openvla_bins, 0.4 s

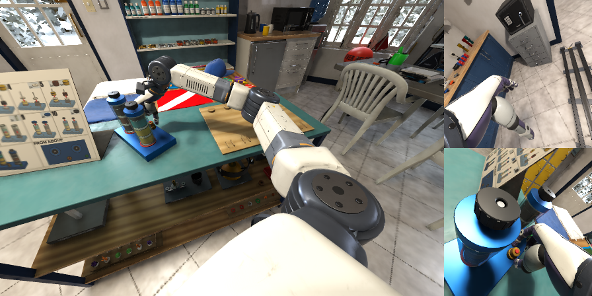R -289 -104 598, -2 76 65, -97 -18 19, 11, tips 4 29 124, 26 64 125, 7 45 69, -10 41 62, -22 40 56. L -554 562 -239, 0 72 69, 62 -55 57, 96, tips 15 12 123, 21 -106 124, 4 -106 125, -13 -107 122, -28 -104 102. Base. Head -45 44. Camera 405, 0 -72 -69

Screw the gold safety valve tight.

128 128 128 128 128 128 0 136 139 127 123 117 125 128 128 128 128 128 128 128 128 128 128 128 128 128 128 128 255 128 128 128 128 128 128 128 128 128 128 128 128 128 128 128 128 128 128 128 128
